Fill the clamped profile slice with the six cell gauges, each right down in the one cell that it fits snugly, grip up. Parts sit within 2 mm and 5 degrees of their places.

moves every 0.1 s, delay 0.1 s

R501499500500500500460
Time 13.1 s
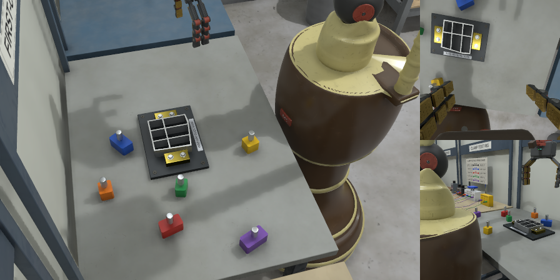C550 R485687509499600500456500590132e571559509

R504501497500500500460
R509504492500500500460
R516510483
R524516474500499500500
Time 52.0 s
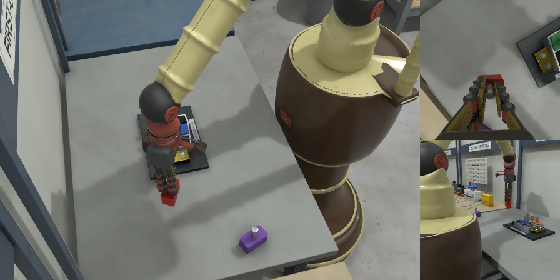C550 R474721406500600499513501599015e540588460

R502495524500468500500
R501496525500468500500
R501497525500468500500
R502498525500469500500
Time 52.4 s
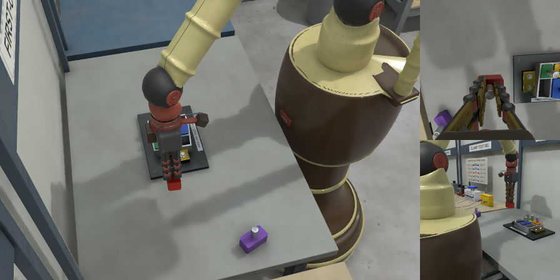C550 R475720416499600499466501594015e541585466

R503498525500469500500
R502498525501468500500
R501498525501468500500
R501498525500468500500
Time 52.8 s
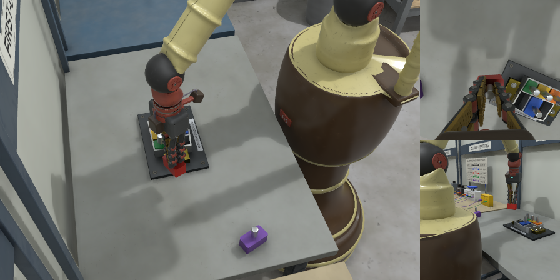C550 R475720426500600499428500569015e542582471

R502498525500468500500
R502498525500468500500
R502498525500468501500
R501498525500468501500
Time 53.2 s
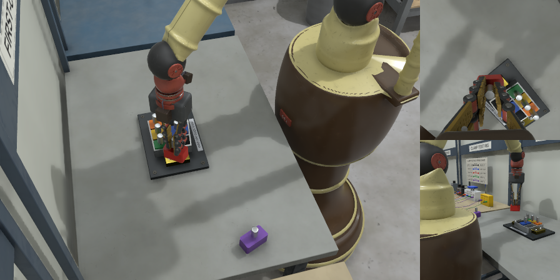C550 R476720436499600499404500529015e543580476

R502499526501468500500
R502501528501469500500
R502506533500476500500
R502510536500483500500
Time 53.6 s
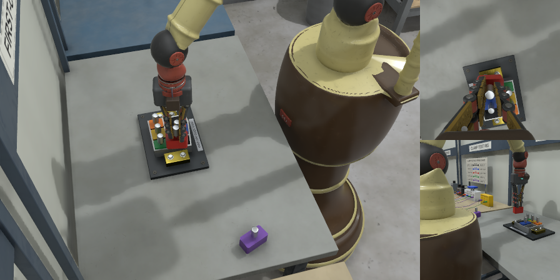C550 R476722448499600499401499487015e543578482

R502515528500491500500
R501515516
R501510506
hold
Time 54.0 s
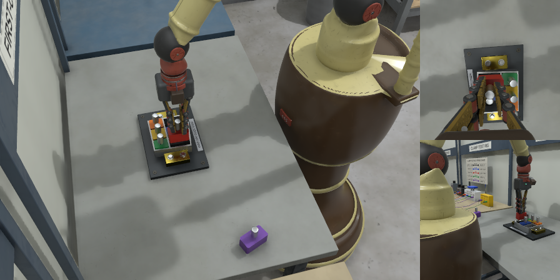C550 R476728455500600499402499479015e541580484

hold
hold
hold
R501498501
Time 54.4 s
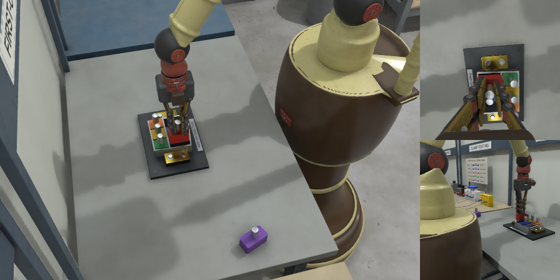C550 R477728455499600499402499479015e541580484

R501500501
R501502502
R501505502500500501500
R501509502
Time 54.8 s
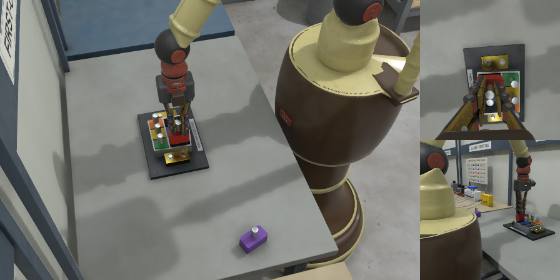C550 R477729456499600499402499479015e540581484

R502512502
R501515501
R500515501
R500515501
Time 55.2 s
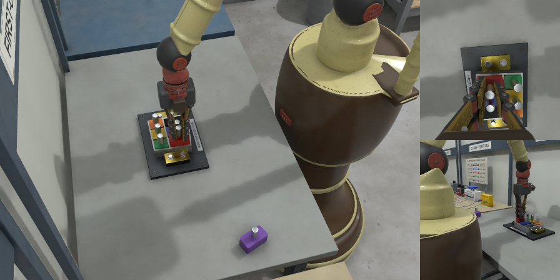C550 R477736456499600499402499479015e537584482

R500510501
R501504501
hold
R501500501500500500500
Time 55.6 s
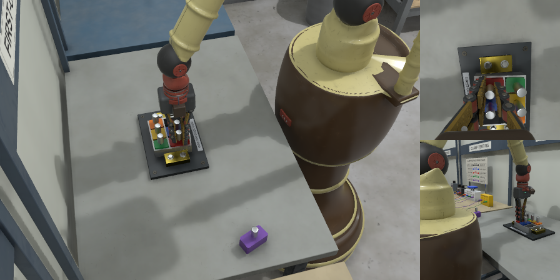C550 R477739456499600499402498479015e535586481

hold
hold
R501500501500500500510
hold
hold
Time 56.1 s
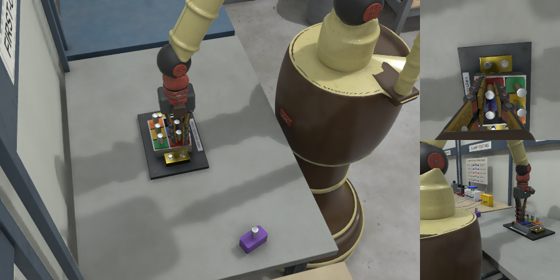C550 R477739456499600500402499479015e535586481

hold
hold
hold
R502496502
